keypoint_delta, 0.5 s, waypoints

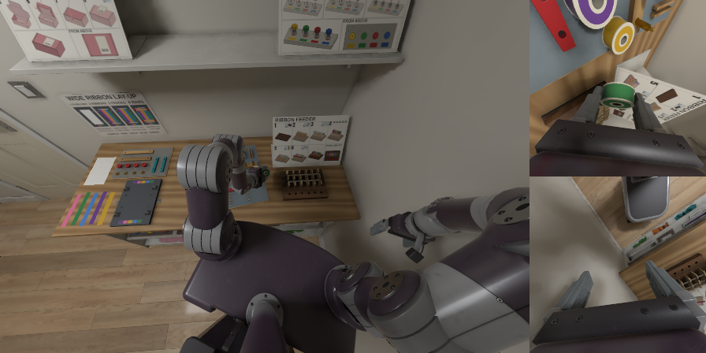R 418 609 130, 0 100 0, -93 0 36, 94. L -1 810 506, 46 59 66, -2 -74 67, 54. Base. Head 21 59. Camera 917, 0 86 51, 100 0 0

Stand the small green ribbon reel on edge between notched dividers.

L550493518571496442511492497 B500500500
